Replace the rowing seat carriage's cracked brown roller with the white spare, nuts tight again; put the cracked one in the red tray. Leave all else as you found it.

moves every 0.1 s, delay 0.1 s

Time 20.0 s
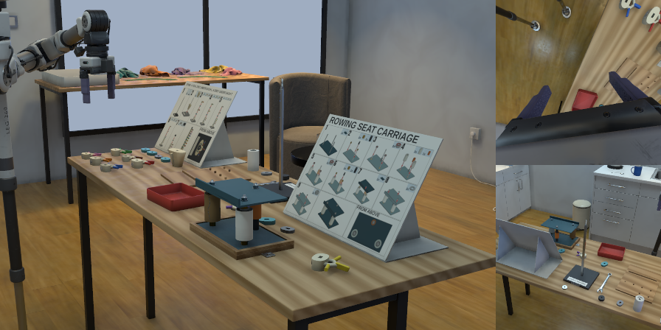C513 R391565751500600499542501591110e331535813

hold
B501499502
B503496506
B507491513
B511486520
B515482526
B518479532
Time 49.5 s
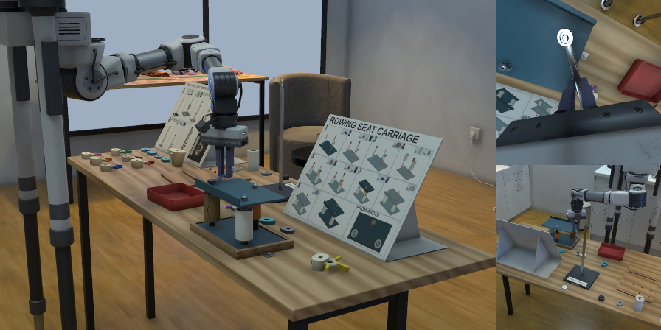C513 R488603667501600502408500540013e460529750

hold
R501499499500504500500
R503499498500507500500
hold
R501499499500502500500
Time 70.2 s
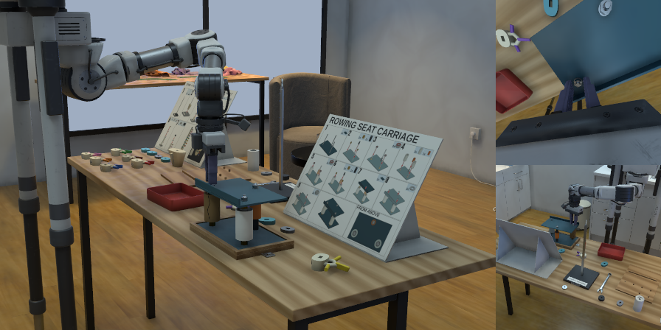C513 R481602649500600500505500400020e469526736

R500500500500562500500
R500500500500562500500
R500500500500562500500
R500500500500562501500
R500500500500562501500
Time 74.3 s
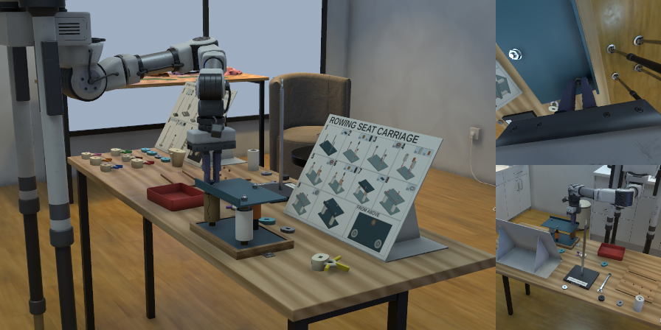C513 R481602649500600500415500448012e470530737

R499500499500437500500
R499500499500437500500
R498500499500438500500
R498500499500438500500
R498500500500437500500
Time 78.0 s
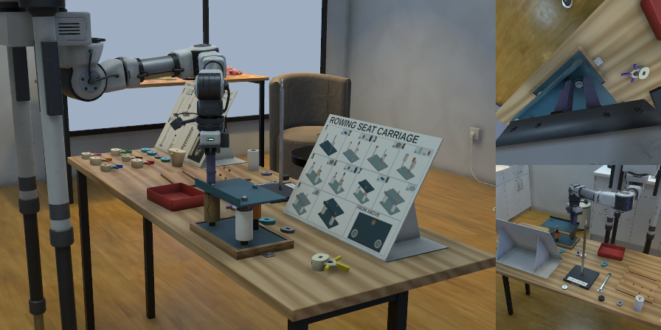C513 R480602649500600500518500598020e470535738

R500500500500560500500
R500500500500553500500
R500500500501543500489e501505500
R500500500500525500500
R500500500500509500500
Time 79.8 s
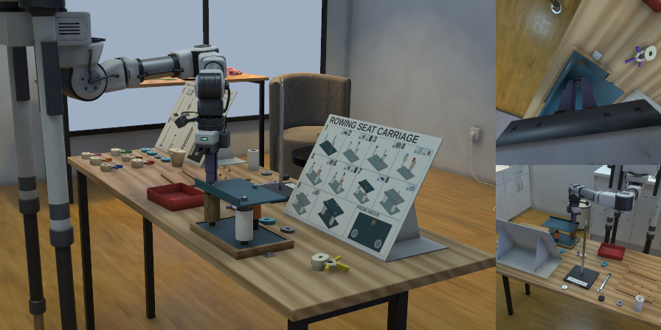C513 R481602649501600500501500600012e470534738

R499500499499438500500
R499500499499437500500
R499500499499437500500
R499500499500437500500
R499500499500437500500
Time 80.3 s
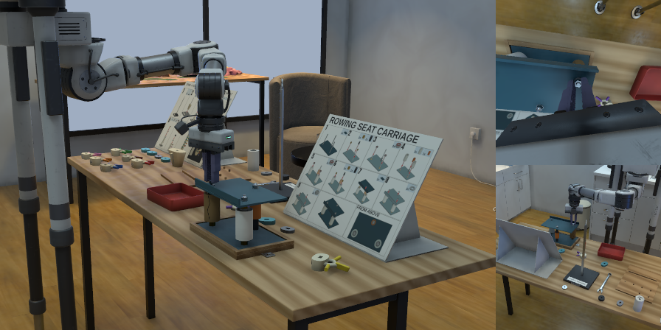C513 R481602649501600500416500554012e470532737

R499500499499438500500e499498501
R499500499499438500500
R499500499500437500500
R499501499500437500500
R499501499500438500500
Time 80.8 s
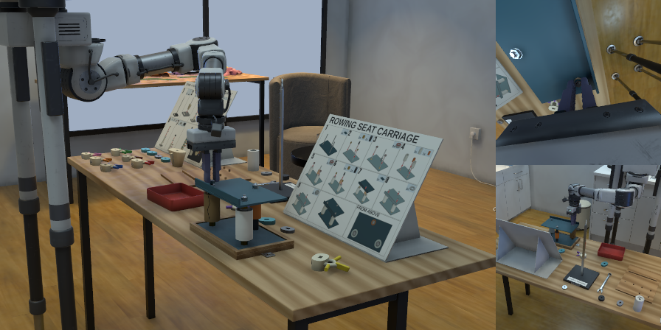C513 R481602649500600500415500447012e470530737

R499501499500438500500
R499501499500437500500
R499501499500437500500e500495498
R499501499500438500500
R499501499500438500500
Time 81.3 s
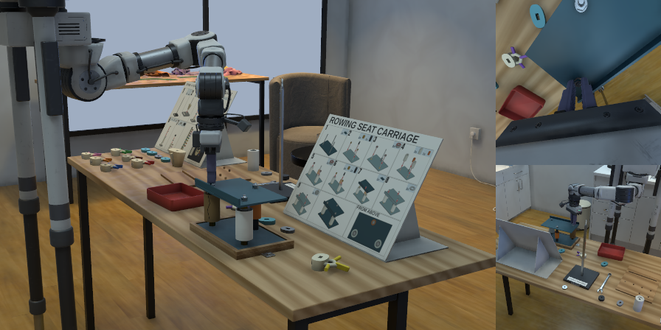C513 R481602649500600500511500401012e469526736

R499501499500439499500
R499501500500446500500
R499501500500457500510
R499501500500475500508
hold
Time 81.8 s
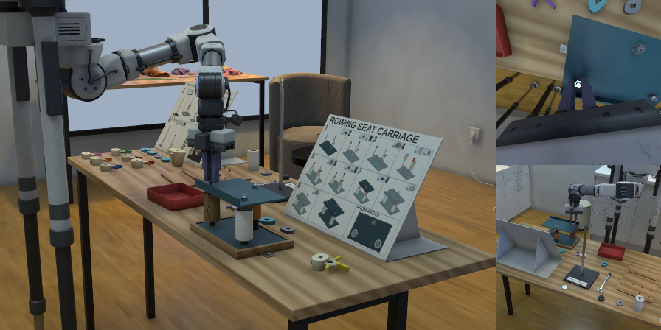C513 R481602649501600500586499449012e469521735

R499501499500498501500
hold
R500500500500500500500
hold
hold
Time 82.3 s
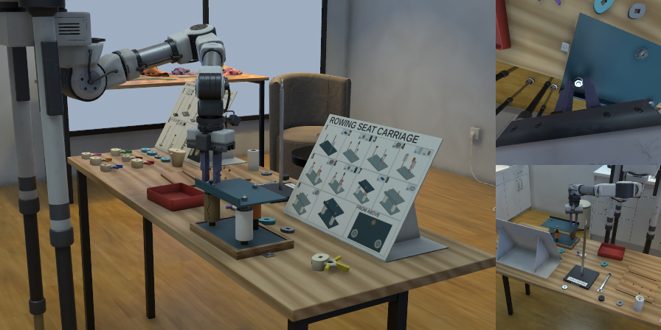C513 R481602649500600500588500452020e469521735

hold
R500500500500525500500
R500500500500550500500e501510504
R500500500500561500500
R500500500500562500500
R500500500500562500500
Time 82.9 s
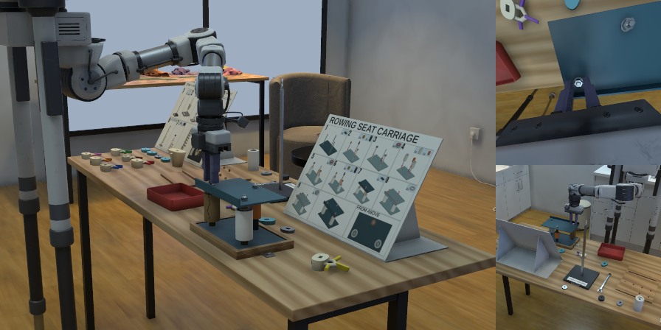C513 R481602649500600500548500412020e469524736

R500500500500562501500
R500500500500562501500
R500500500500562500500
R500500500500562500500e501510502
R500500499500562500500
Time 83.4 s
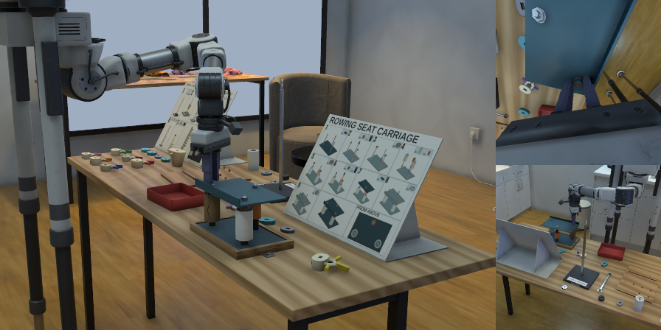C513 R481602649501600500433500426020e470529737

R500500500500562501500
R500500500500562501500
R500500500500562500500
R500500500500562500500
R500500500500562500500
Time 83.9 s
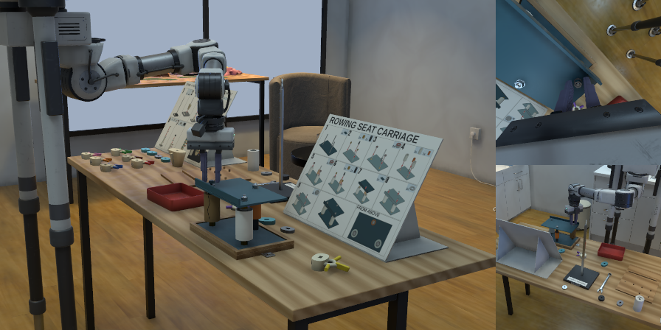C513 R481602649500600500402500518020e470531737

R500500500500561501500
R500500500500562501500
R500500500500562500500e500508502
R500500500500562500500
R500500500500562500500
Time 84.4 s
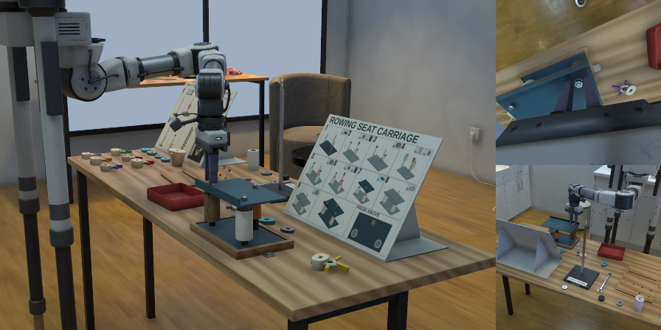C513 R481602649500600500473500596020e470534738

R500500500500562500500
R500500500500560500500
R500500500500553500500
R500500500500543500489
R500500500500525500500
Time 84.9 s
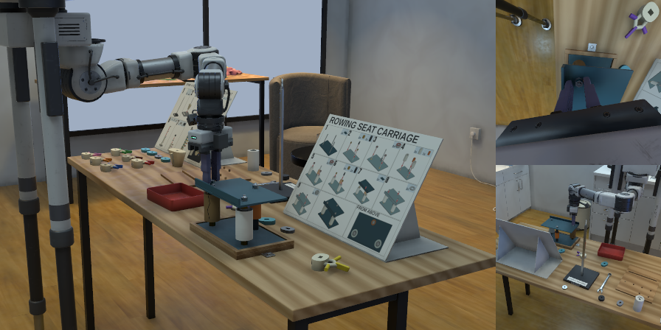C513 R481602649500600500577500564020e470536738

hold
hold
hold
hold
hold
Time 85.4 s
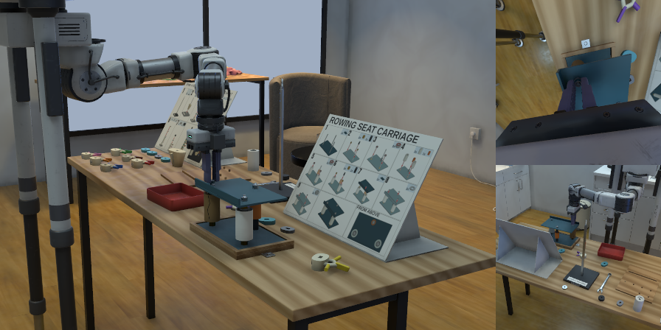C513 R481602649501600500585500552013e470536738

R499500499500500501496
hold
R499500499500500500500
hold
R499500499500496500490
R499500499500476500500
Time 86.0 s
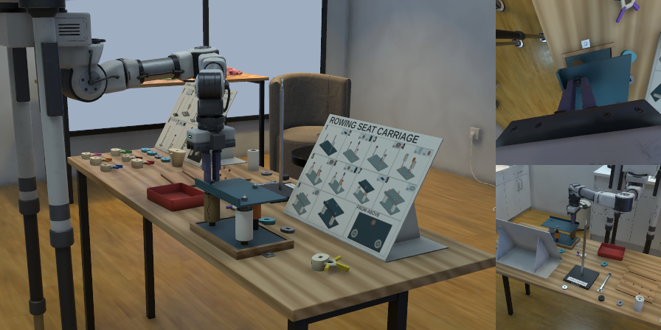C513 R481602649501600500585499552012e470536738

R499500499499454500500
R499500499499443500500e500501500
R499500499500440500500
R499500499500440500500
R499500499499440500500
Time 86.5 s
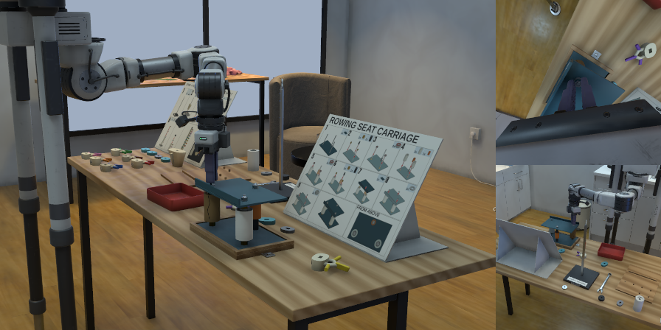C513 R481602649501600501506499600012e470535738

R499500499499440500500
R499500499499440500500
R499500499500440500500
R499500499500440500500
R499499499499440500500
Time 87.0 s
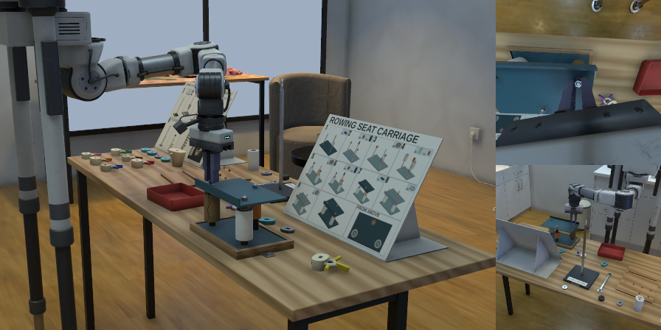C513 R481602649500600501421500561012e470533737

R499499499499440500500
R499499499500440500500
R499499499500440500500
R499499499500439500500
R499499499500439499500e499494501
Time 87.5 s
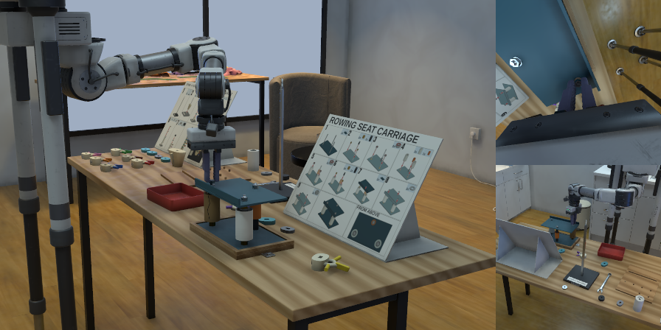C513 R481601649500600500408500460012e470530737

R499499499500440499500
R499499499500442500500
R499499499500452500500
R499499500500465500500
R499499500500481500500
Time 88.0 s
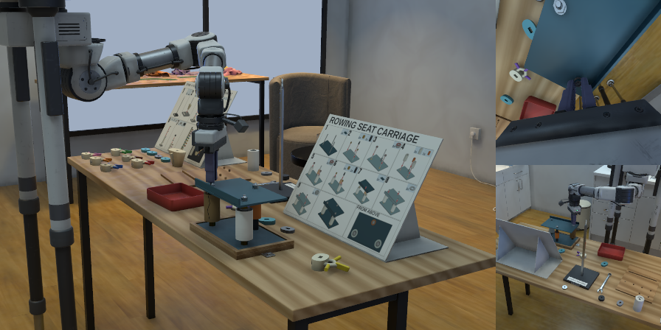C513 R481601649500600500481500402012e469526736

hold
hold
hold
R499490500
R498482502500502500500
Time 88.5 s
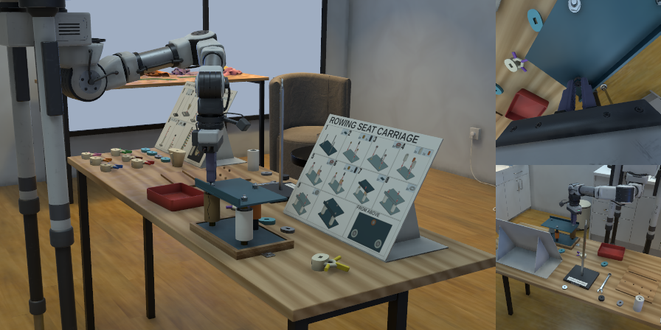C513 R481601649500600500492500400012e469525736

R495483507500514500500
R492490513500528500500
R489495518500540500500
R486498522500547500500e486510524
R485500524500550501500e485513524
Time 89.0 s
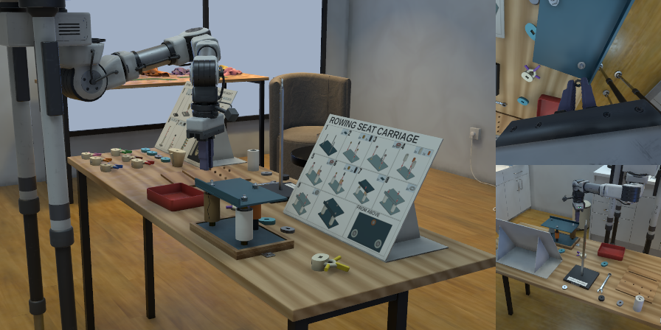C513 R476594656501600500442500419012e463525745

R485501524500551501500e483512525
R485502523500552500500
R486505521500552500500
R488508518501552500500
R489512516501549500500
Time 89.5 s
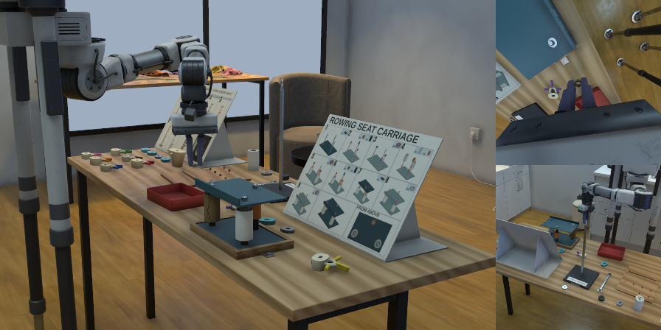C513 R468596668501600500400501499012e455530757

R489524516500535501500
R490537515500520501500
R493547509500508500500e495526508
R497551503e501530502
R499550500
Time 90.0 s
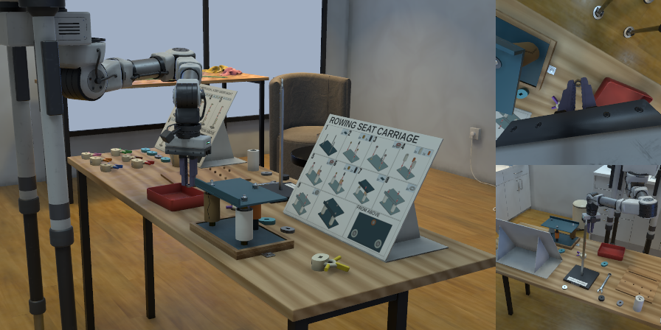C513 R464614674500600500406500534012e451539761

R500545500500500500500
R500533500
R500522500
R500514499
R500511500
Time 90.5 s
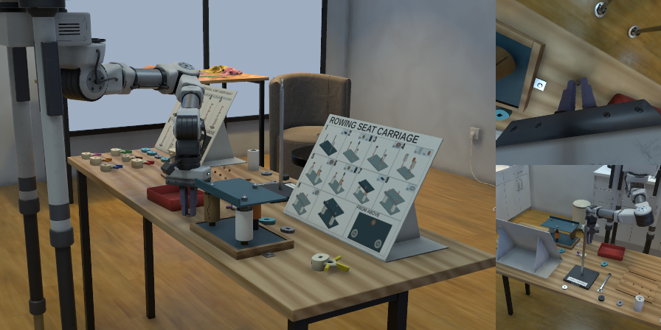C513 R464632674500600500406500534012e452550760

R500506500
hold
R500502500
hold
R500500500
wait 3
R500500500500500500510
hold
hold
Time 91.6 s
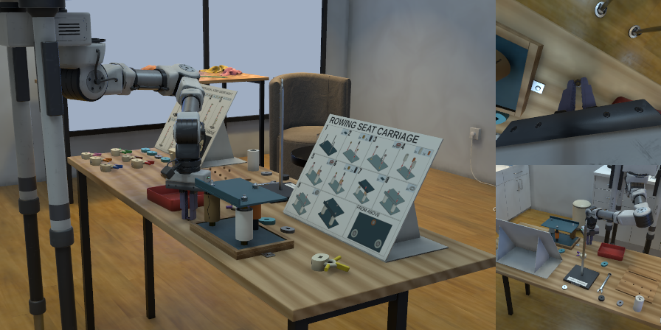C513 R464634674500600500406500533012e452552759

hold
hold
hold
R500499500
R500490500
R500478500
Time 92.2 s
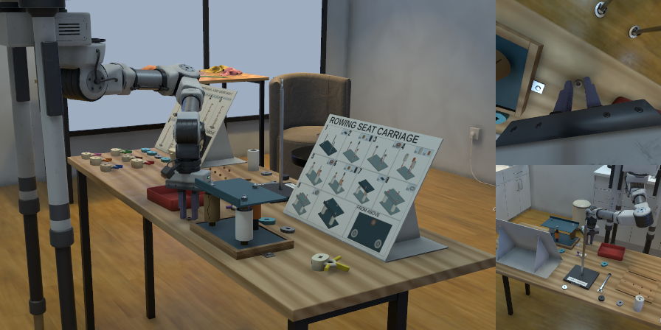C513 R464633674500600500406500534022e452551760

R500463501
R501452501
R502447500
R504447498500501500500
R510453493500509500500e503480495
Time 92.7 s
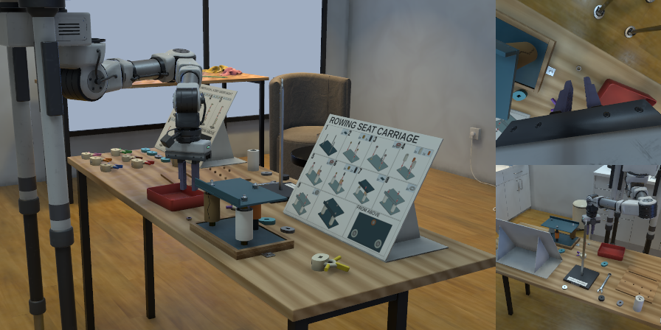C513 R465608673501600500406501534022e450537761

R517462487500519500500
R523474483501532501500
R526484481501544501500
R530492478500550500500
R532497476500552500500
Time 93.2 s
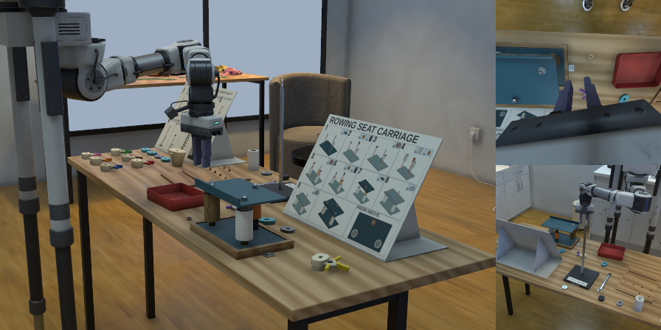C513 R477595665500600500443500582022e459533753

R534499474500552500500
R535500473500551500500
R535501474500551500500
R535501474500552500500
R534500474500552500500
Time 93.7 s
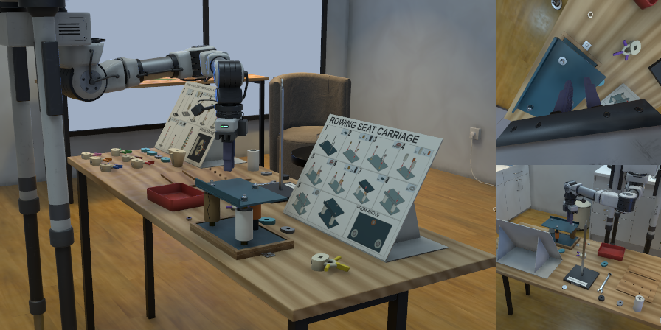C513 R495595651500600500533500594022e471536737

R534500475500550500500
R528502479500541499500e512507476
R519504485499529499500e508508483
R510503492499516500500
hold
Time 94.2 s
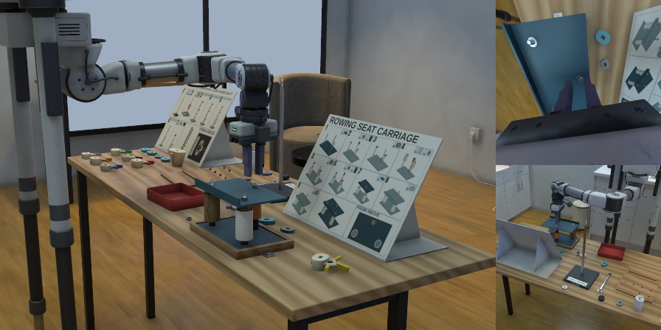C513 R507596642500600500582500557022e476539726

hold
hold
hold
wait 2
R501508500500501500500
R501516501500502500500
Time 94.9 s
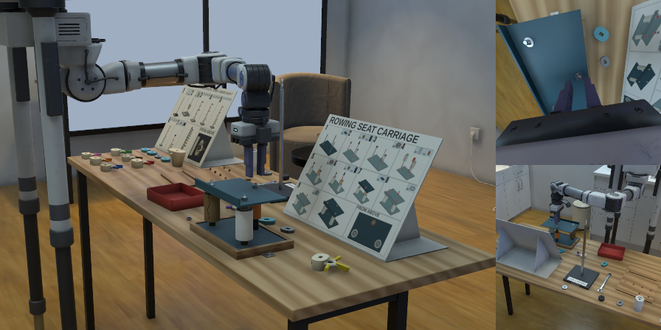C513 R507596641500600500583500556022e476540726

R500518501500502500500
R500513500
R500507500
hold
hold
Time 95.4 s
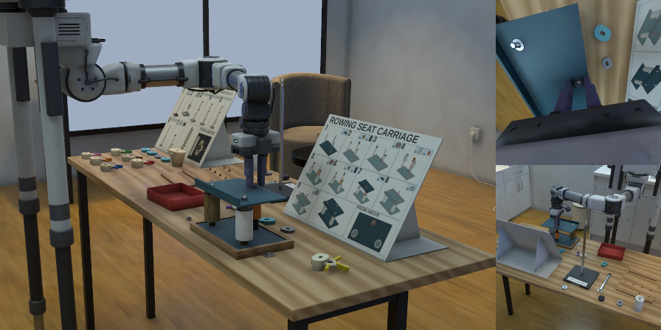C513 R508603642500600500584500554022e476542726

R500500500500500500487
hold
hold
hold
hold
hold
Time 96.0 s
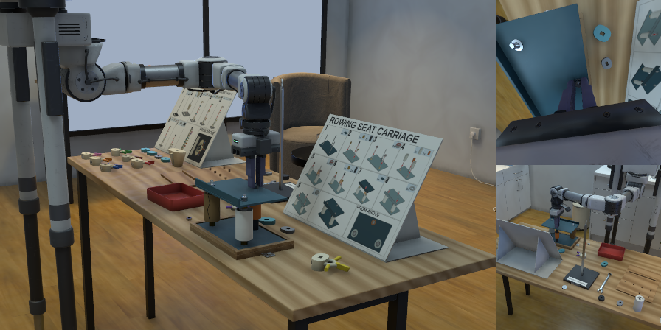C513 R508603642500600500584500554012e476542726

R499500499500500500496
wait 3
R499500500500475500500
R499499499500450500500
R499499499500439500500
R499499499500438500500
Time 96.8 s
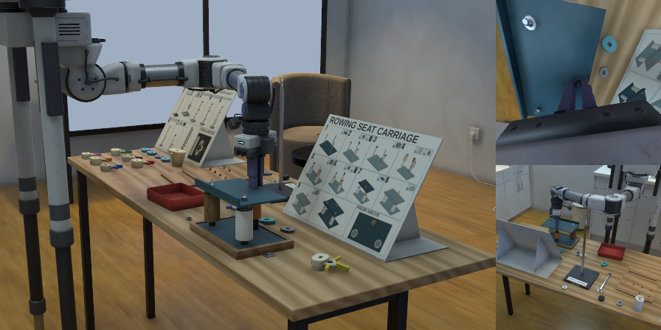C513 R508603642500600500552500585012e476542726

R499499499500438500500e500500500
R499499499500438500500
R499499499500437499500
R499500499500437499500
R499500499500438500500e500500500
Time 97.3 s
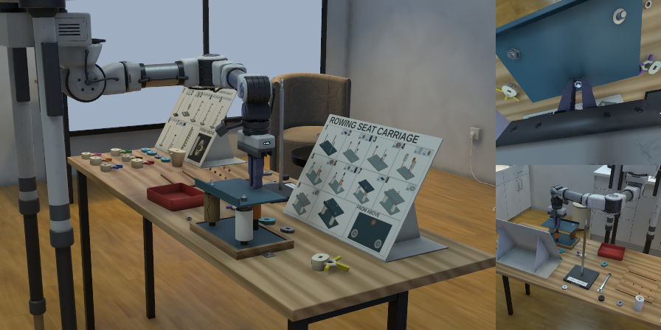C513 R508603642501600500446500584012e476541726

R499500499499438500500
R499500499499437500500
R499500499500437500500
R499500499500438500500e500500500
R500500499500438499500
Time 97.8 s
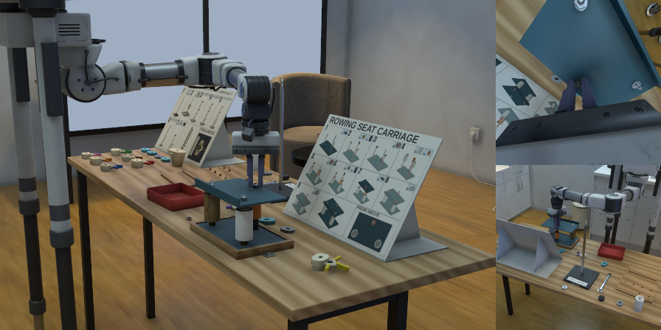C513 R508603642500600500403500477012e476540726

R500500499500437499500
R500500499500437499500
R500500499500438499500
R500500499500438500500e500502501
R500500499500438500500
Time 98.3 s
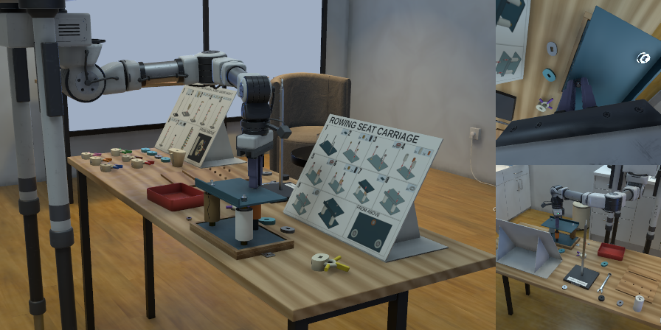C513 R508603642500600500468500405012e476539725

R500500499500438499500
R500500499500438499500
R500500500500438499500
R500500500500438500500
R500500500500442500510
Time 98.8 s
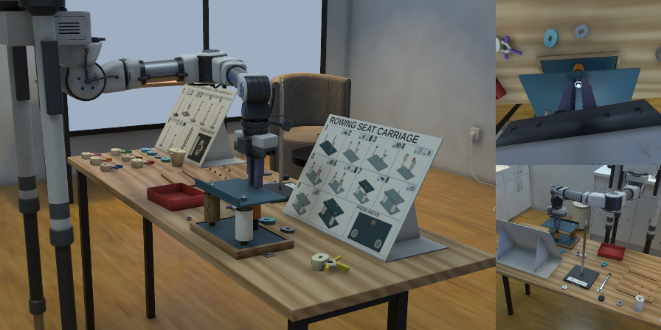C513 R508603642500600500572500431012e476538725

R500500500500463500508
R500500500500486499500
hold
R500500500500500500500
hold
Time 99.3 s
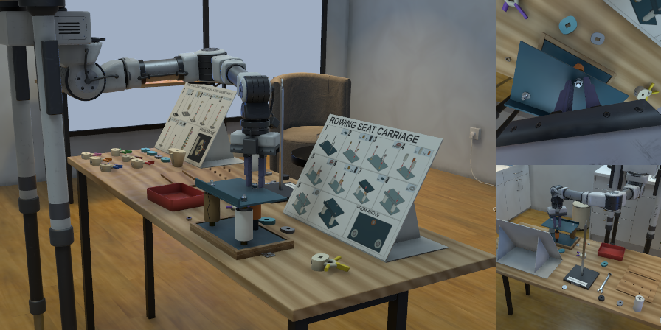C513 R508603642500600500595500468020e476537726

hold
hold
R500500500500525500500
R500500500500550500500
R500500500500561500500
R500500500500561501500e500507501
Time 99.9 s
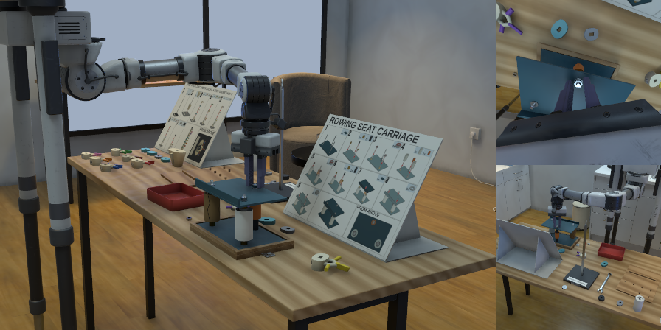C513 R508603642500600500578500438020e476537726

R500500500500562501500
R500500500500562500500
R500499500500562500500
R500499500500562500500
R500500500500562501500
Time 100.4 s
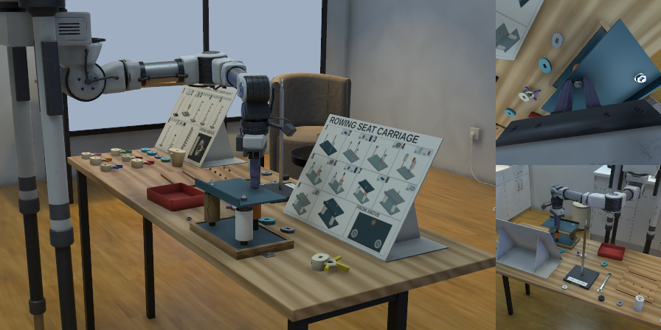C513 R508602642500600500478500402020e476539726

R500500500500562501500
R500500500500562501500
R500500500499562500500e500505500
R500500500499562500500
R500500500500562500500
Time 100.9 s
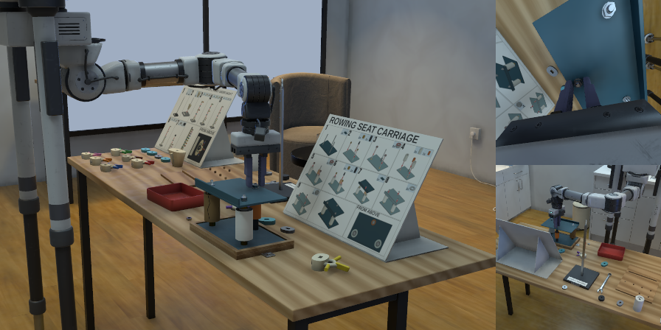C513 R508602642500600500403500478020e476540726

R500500500500562500500
R500500500500561501500
R500500500500561501500
R500500500500562500500
R500500500500562500500
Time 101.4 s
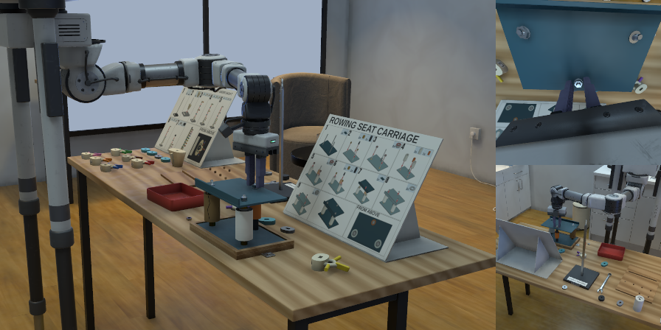C513 R508602642500600499437500578020e476541726

R500500500500562500500
R500500500500562500500e501505498
R500500500500561500500
R500500500500553500500
R500500500500542500489
